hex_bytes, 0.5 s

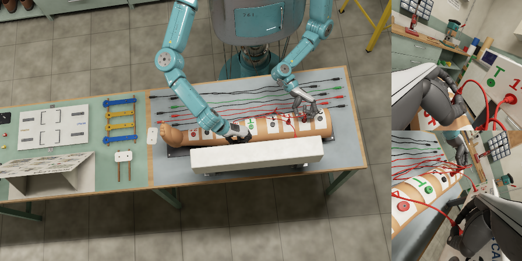R -31 1612 467, 3 94 -35, 100 0 9, 1, tips 18 35 107, 18 57 107, 7 46 63. L 236 1640 566, -8 38 -92, -99 5 11, 0, tips 19 -36 107, 19 -58 108, 7 -45 64. Base. Camera 1808, -12 94 31, 99 13 0

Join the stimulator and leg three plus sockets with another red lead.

7577D4831800800800FFF80C8427BF80D7CD7CC80080080074B82583B800800800FFF800800800800800800800800800800800800
